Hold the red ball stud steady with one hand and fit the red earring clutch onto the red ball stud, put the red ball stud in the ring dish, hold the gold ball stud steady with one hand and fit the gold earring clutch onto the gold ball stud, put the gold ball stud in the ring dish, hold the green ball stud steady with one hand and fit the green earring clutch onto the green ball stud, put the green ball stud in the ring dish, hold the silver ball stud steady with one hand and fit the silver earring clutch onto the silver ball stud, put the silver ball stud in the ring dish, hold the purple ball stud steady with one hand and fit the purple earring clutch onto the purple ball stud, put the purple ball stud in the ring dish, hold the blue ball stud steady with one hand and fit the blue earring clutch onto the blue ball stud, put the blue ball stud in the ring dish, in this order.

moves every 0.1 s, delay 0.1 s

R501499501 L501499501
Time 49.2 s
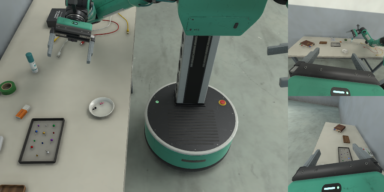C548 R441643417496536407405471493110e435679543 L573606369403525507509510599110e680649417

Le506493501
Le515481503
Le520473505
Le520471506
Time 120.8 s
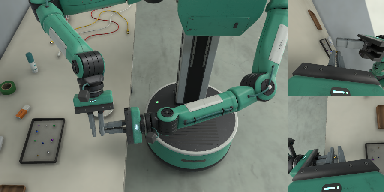C548 R462677369508586449401500484013e412632477 L464683378401500485491419558006e603682426

R452510496498503500500 L501499500480500497500
R450512498496504500500 L501499499473500496500
R451513499495505500500 L501500500470500496500
R452514499494507500500 L502499500469499496500
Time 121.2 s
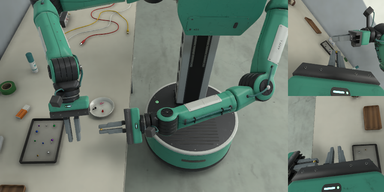C548 R443681366507584446401500488013e410630483 L464683378401500485488438577006e602683428

R452515499494507500500 L502500500469499496500
R453516499494507500500 L501499499468500496500
R455520500494506500500 L501499499472500496500
R460527500496505500500 L501499500480500497500
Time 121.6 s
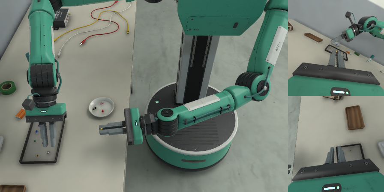C548 R422687365502579439400500497013e409629489 L464684377401500485485480597006e600686431

R471528500497503500500 L502499500489500498500
R488524500
R498516502e500501494 L502498501499500500500
R501506502e501501495
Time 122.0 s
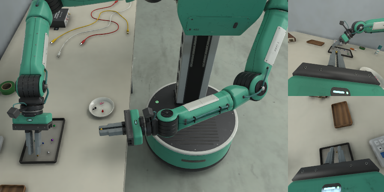C548 R410699365500577436400501502013e409630489 L464684377401500485485500599006e599687432

Re500500497 L501498501
hold
hold
hold
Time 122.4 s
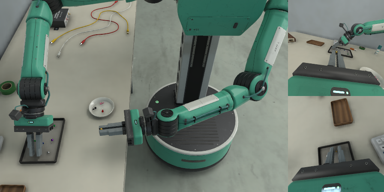C548 R409701365499576436400501502013e409630489 L464684377401500485485500599006e599687432

hold
hold
R502498500
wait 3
R501499501
R502501500500500501500
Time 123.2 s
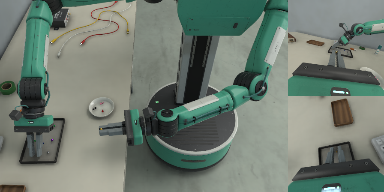C548 R410701365499577436400501502013e409630488 L464684377401500485485500599006e599687432

R502502500
R502502500
R501501501
R501501501
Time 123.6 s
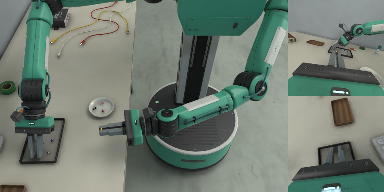C548 R410702365499577436400500502013e409630488 L464684377401500485485500599006e599687432

R501501501
R501502501
R501502501
R501498501
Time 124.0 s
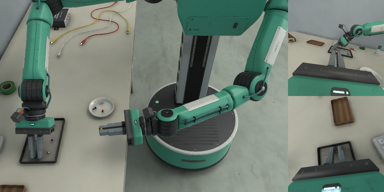C548 R410703365499576435400500502013e409631488 L464684377401500485485500599006e599687432

hold
hold
hold
hold
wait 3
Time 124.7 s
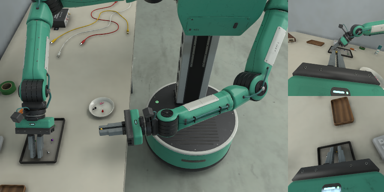C548 R410703365499577436400500502013e409631488 L464684377401500485485500599006e599687432

hold
hold
hold
R501498501500500500487
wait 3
R502491501
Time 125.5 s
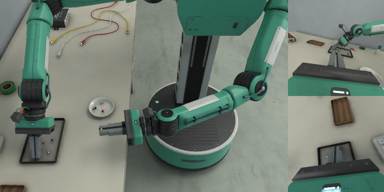C548 R410703365499577436400500502004e409631488 L464684377401500485485500599006e599687432

R504478501
R514466504500499500500
R528461508500496500500
R541462510499493501500
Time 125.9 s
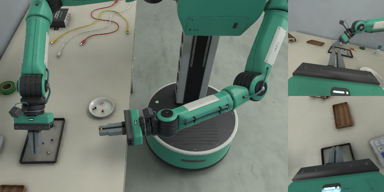C548 R412695365499577436400500501004e409629490 L464684377401500485485500599006e599687432

R546465511499491500500
R549469512499489500500
R549470512499488500500
R551473513499489500500
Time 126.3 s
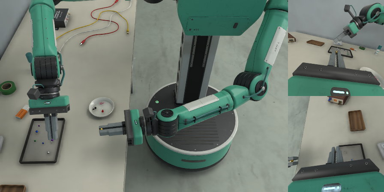C548 R430681370506576435401499489004e408625495 L464684377401500485485500599006e599687432

R553476513499491499500
R547484512500494499500
R535495509
R521501505
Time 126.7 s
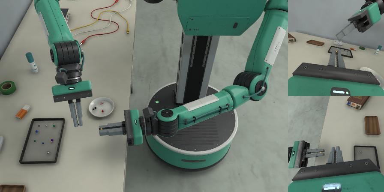C548 R451672375515575436403499477004e408624495 L464684377401500485485500599006e599687432

hold
R503500502
hold
hold
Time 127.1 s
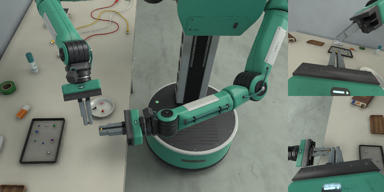C548 R456672376515575436403499476004e408625494 L464684377401500485485500599006e599687432

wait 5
R501499501
hold
hold
R510499500499500501500
R520499499
R523499499
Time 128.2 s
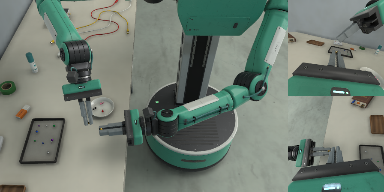C548 R457673376515575436403499476004e408625494 L464684377401500485485500599006e599687432

R519499499
R512500500
R506501501
R503502501
